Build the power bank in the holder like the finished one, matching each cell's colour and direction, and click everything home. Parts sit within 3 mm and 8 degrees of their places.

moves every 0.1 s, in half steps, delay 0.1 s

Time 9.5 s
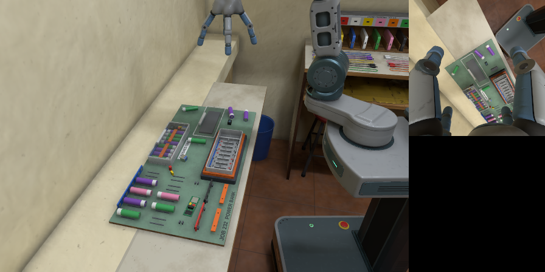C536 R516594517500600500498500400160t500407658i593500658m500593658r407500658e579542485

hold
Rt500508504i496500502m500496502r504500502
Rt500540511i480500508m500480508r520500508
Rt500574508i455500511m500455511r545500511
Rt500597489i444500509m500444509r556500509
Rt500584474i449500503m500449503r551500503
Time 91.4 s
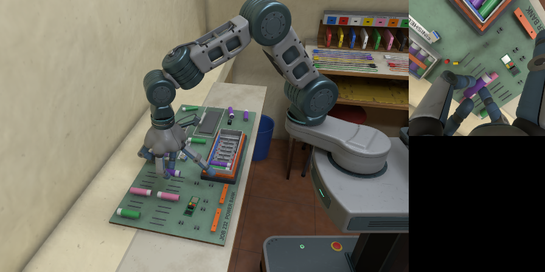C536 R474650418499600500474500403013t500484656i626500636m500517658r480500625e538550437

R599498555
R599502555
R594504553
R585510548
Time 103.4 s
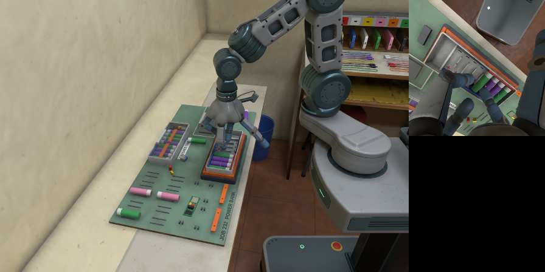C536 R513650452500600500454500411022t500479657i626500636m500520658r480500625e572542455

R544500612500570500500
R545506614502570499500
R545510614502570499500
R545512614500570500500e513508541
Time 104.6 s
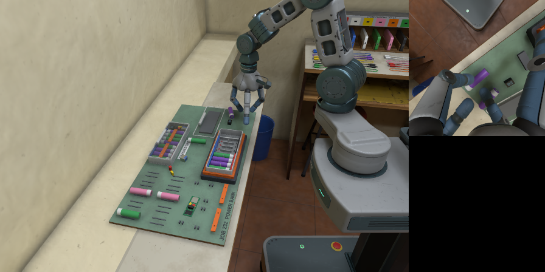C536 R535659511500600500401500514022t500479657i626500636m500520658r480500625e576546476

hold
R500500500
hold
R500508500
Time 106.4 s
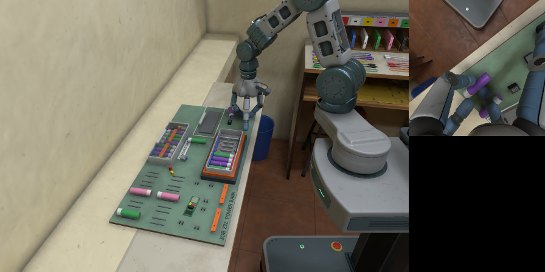C536 R535665510500600500401500513015t500483658i626500636m500517658r480500625e573548478

Rt500505499m500492496
Rt500505498m500491495
hold
hold
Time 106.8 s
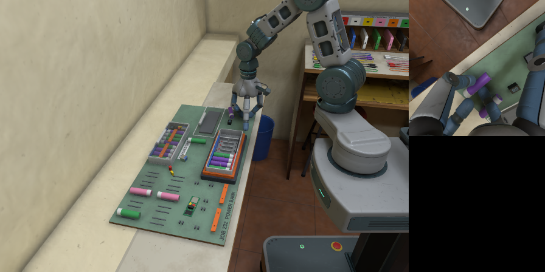C536 R535665510500600500401500513013t500484658i626500636m500516658r480500625e573548478

R498478496500498500500
R494454487500492500500
R481446456500472500500
R469452426500450500500
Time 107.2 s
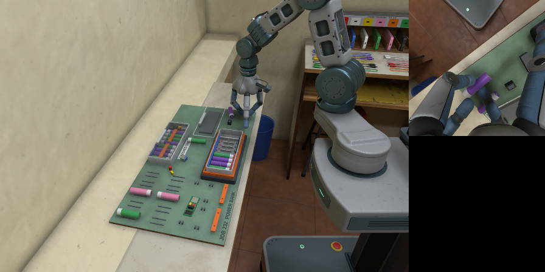C536 R534659508500600500400500508013t500483658i626500636m500516657r480500625e576545473

R461464403500436500500
R459474395500430500500
R456484393499428498500
R455488391497426499500
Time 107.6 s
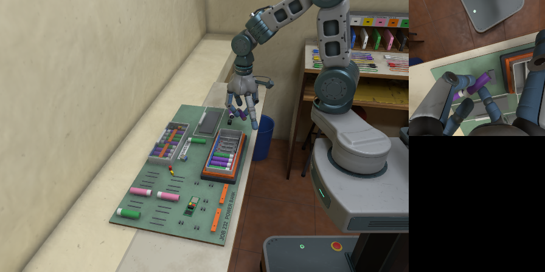C536 R526652488500600501408500461013t500483658i626500636m500516657r480500625e577542463

R455494391497426499500
R457498390500428500500
R457502394500430500500
R460504402498434501500
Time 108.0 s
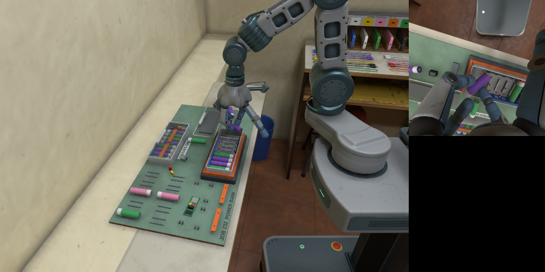C536 R517651464500600501442501419013t500483658i626500636m500516657r480500625e572542456

R468510422498448501500
R478514444500462500500
R488510470500480500500
R496504491498494501500
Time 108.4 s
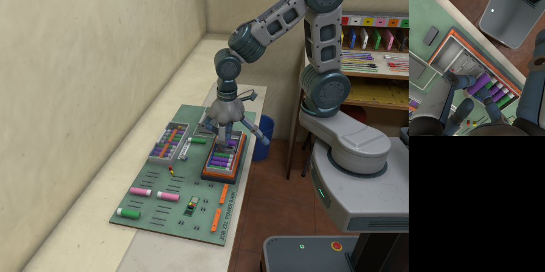C536 R511653449500600501474501403013t500483658i626500636m500516657r480500625e566542453

hold
hold
R501506502
R501510502
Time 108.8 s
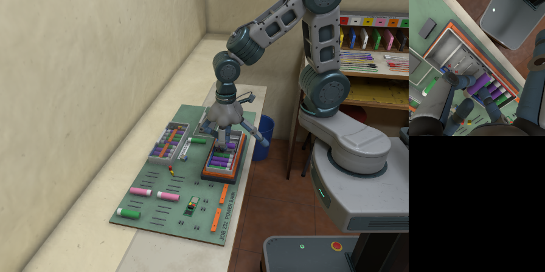C536 R510653448500600500475500403013t500483658i626500636m500516657r480500625e566542453

R501510502e496506506
R500508500
hold
hold
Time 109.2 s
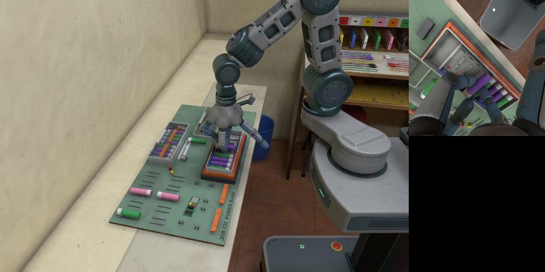C536 R511656449500600500474500403013t500483658i626500636m500516657r480500625e565543453

hold
R501500502
hold
hold
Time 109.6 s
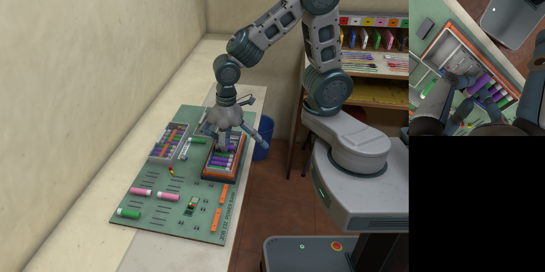C536 R511656449500600500474500403013t500483658i626500636m500516657r480500625e565543453

Rt500492500m500508500
Rt500489499m500510499
Rt500486499
Rt500498500m500503500
Rt500505500m500498501
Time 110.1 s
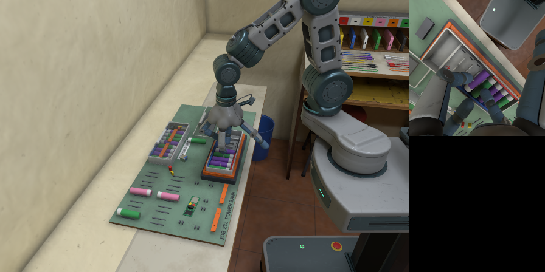C536 R511656449500600500474500403034t500472657i626500636m500524656r480500625e565543454

Rt500508500m500496501
hold
Rt500503500
hold
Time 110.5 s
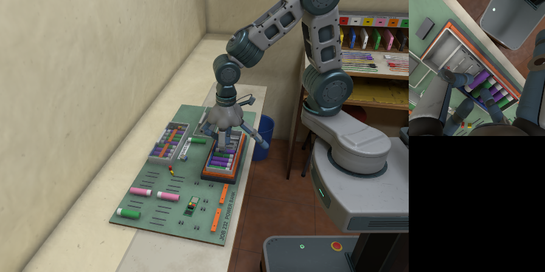C536 R511656449500600500474500403023t500479657i626500636m500521657r480500625e565543453

Rm500499500
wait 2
R489482492
R475466479
R446472455
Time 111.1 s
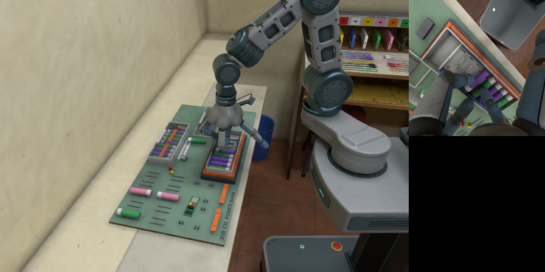C536 R509653447500600500474500403021t500480658i626500636m500520657r480500625e565543453

R421488436
R406500423
R402506420
R402510420
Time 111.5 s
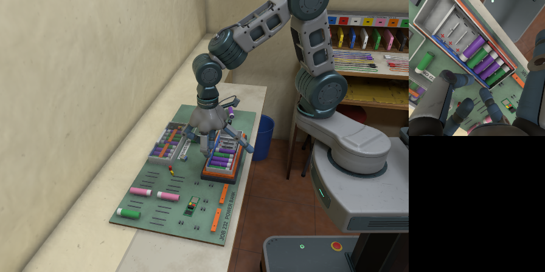C536 R492651433500600500474500403021t500480658i626500636m500520657r480500625e549546444

R401512421
R400514419
R402516420
R402518420
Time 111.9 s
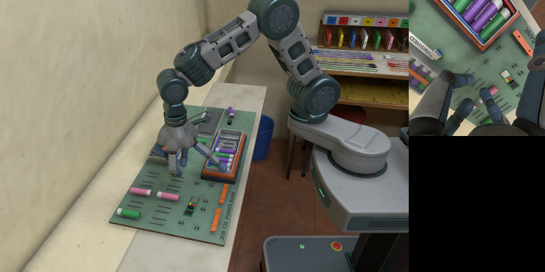C536 R471653416501600500474500403021t500480658i626500636m500520657r480500625e529555432

R402518420
R403518422
R410516427
R426514442
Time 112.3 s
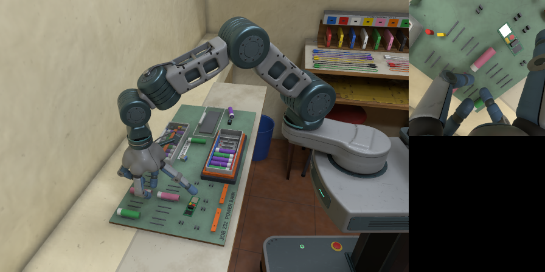C536 R451657399501600500474500403021t500480658i626500636m500520657r480500625e513568418

R445512458
R469506477
hold
hold
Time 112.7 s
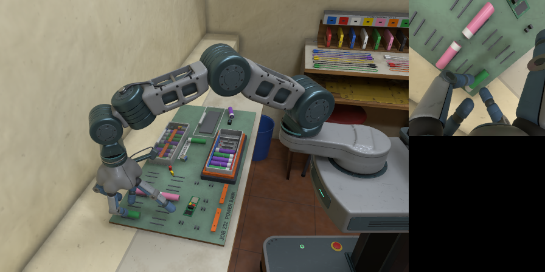C536 R441659390501600500474500403021t500480658i626500636m500520657r480500625e507574412

hold
R500516500
R500530500
R501530502
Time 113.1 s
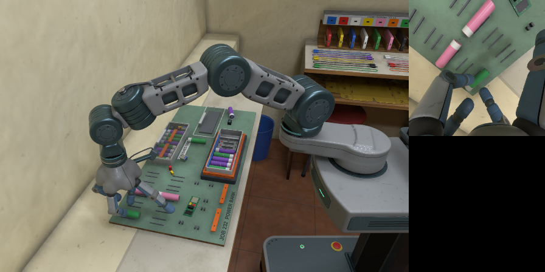C536 R441661391500600500474500403021t500480658i626500636m500520657r480500625e506575412

R499520503
R501510502
R500504500
hold
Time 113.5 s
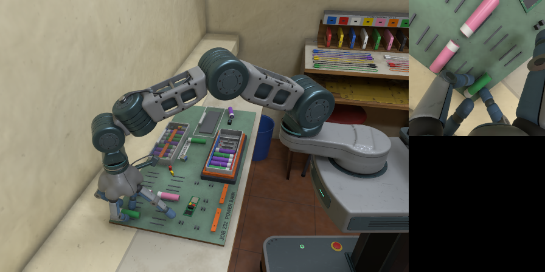C536 R441665391500600500474500403021t500480658i626500636m500520657r480500625e506576412

hold
Rt500504500m500496500
hold
hold
Rm500495500
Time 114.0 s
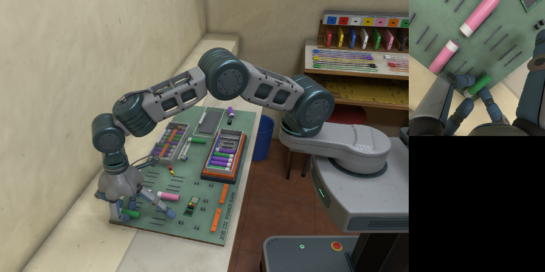C536 R441665391500600500474500403016t500483658i626500636m500518658r480500625e506576412

Rt500502499m500493499
Rt500503499m500492498
Rm500491496
Rt500504498m500491495
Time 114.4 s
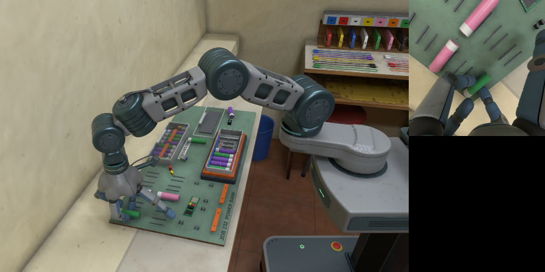C536 R441665391500600500475500403014t500483658i626500636m500517659r480500625e506576412

Rt500505498m500491494
Rm500492494
hold
hold
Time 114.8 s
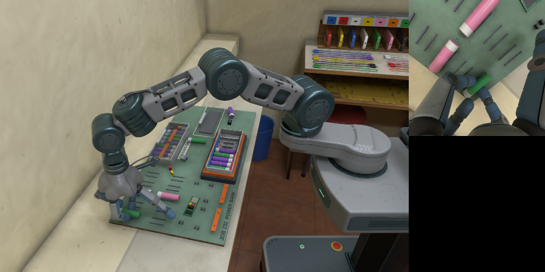C536 R441665391500600500474500403013t500484658i626500636m500516657r480500625e506576412

R504476505e506494508
R514454511
R538446533
R563452554
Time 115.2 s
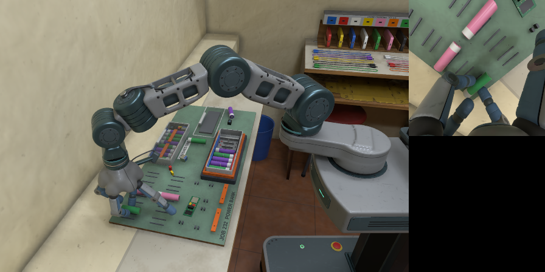C536 R443659393500600500474500403013t500483658i626500636m500516656r480500625e510571416

R580462571
R587470576
R590480579
R593486580
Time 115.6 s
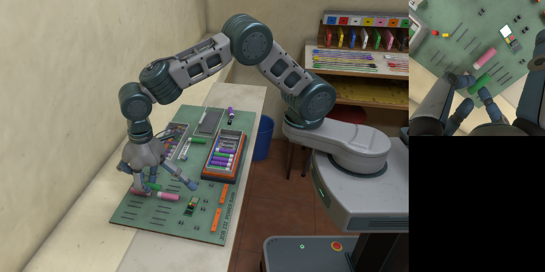C536 R460652408499600500474500403013t500483658i626500636m500516656r480500625e526557429

R593488580
R590492579
R590494579
R591496581
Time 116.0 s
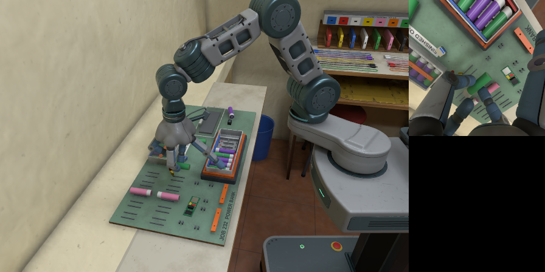C536 R480650425499600500474500403013t500483658i626500636m500516656r480500625e544548441

R593500580
R590504579
R587506576
R583508572
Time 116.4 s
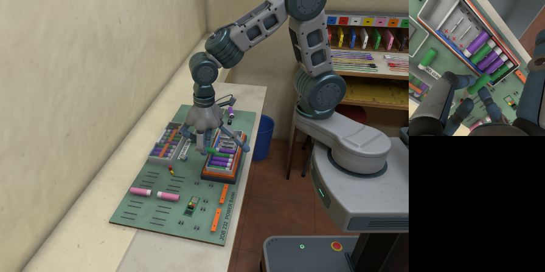C536 R499650443499600500474500403013t500483658i626500636m500516656r480500625e560543451

R567514557
R546516540
R523512520
hold
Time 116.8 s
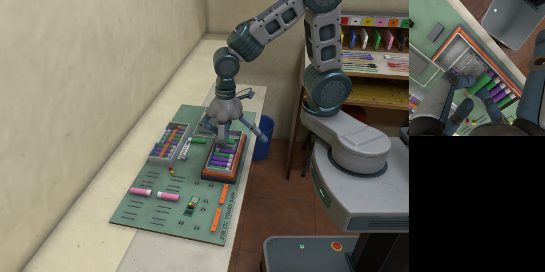C536 R512653454499600500475500403013t500483658i626500636m500516656r480500625e568542455

hold
hold
R500506500
R499512498
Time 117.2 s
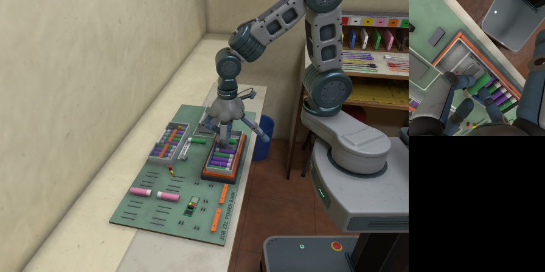C536 R512653454500600500474500403013t500483658i626500636m500516656r480500625e568542455

R499512498
R499508498
R500504500500498500500
hold
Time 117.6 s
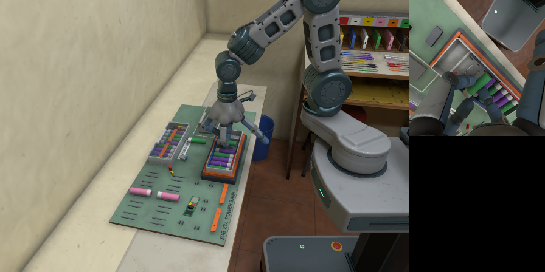C536 R512656454500600500475500403013t500483658i626500636m500516656r480500625e566543455

hold
hold
Rt500492500m500508500
Rt500489499m500510499
Rt500486499
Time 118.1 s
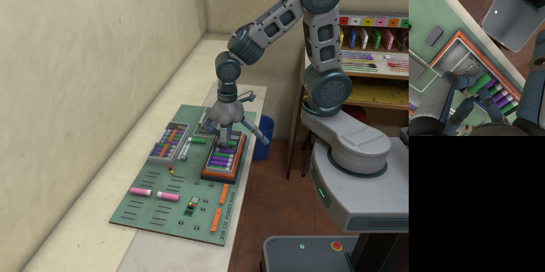C536 R512656454500600500475500403019t500480658i626500636m500518656r480500625e566543455

Rt500498500m500503501
Rt500505500m500498501
Rt500508500m500496502
hold
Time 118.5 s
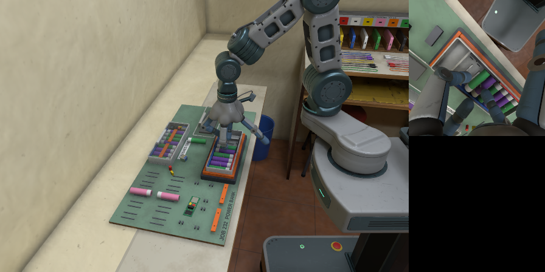C536 R512656454500600500475500403028t500476658i626500636m500523657r480500625e566543455

Rt500503500
hold
Rm500499500
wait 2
R490486507499500498500
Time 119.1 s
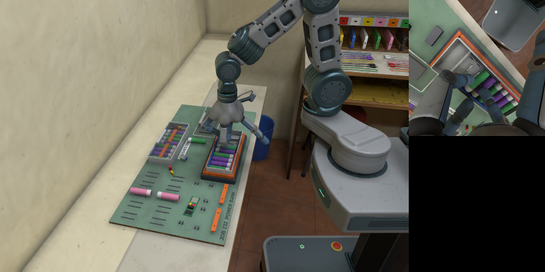C536 R512656454500600500475500403021t500480657i626500636m500520658r480500625e566543455

R475474516499500494500
R446480536498498490500
R421498553496498486500e415534520
R409514561496498482500e394550528
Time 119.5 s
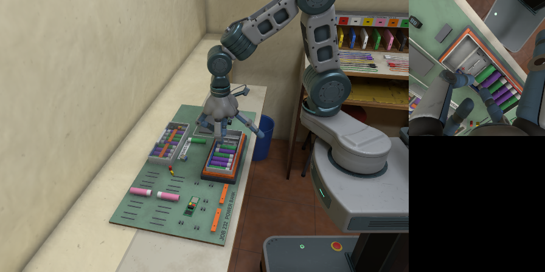C536 R504652459505600499476500403021t500480657i626500636m500520658r480500625e556546457

R415522558497496484500e393556526
R435530544498496490500
R458534529499498494500
R480522514
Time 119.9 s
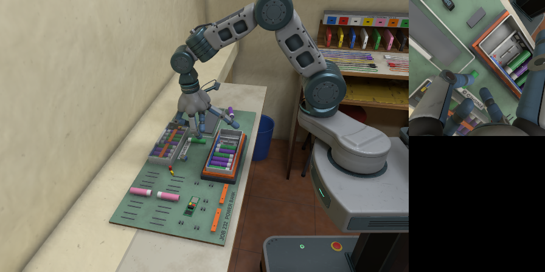C536 R488657470517599496478499402021t500480657i626500636m500520658r480500625e537557462

hold
hold
hold
R500516500
